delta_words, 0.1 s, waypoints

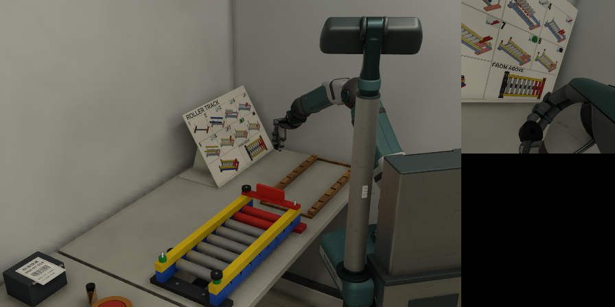R 164 840 1924, -16 99 5, -21 -8 97, 23, tips 15 27 124, 24 66 126, 7 65 125. Base. Camera 955, -1 41 91, 100 2 0

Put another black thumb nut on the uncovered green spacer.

R left 16 up 1 near 28 ccw 2 close 15t501514496i499492498m499493498 B500500500
